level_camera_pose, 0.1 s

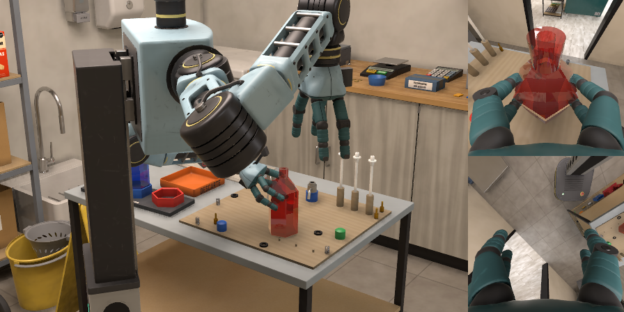R 143 355 1087, 0 100 0, -26 0 97, 112, tips 19 -66 131, 19 66 131, -19 66 131, -19 -66 131. L 126 722 1714, 78 53 -34, -40 0 -92, 69, tips 18 42 131, 19 -43 131, -19 -43 131, -19 42 131. Base. Camera 839, 0 33 94, 100 1 0
R536589522500600500474500597112t500500500i500500500m500500500r500500500 L531681679578553466460500408069t500500500i500500500m500500500r500500500 B500500500

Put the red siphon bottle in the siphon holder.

L531676679578553466460500408054t500466492i500553481m500554480r500448481
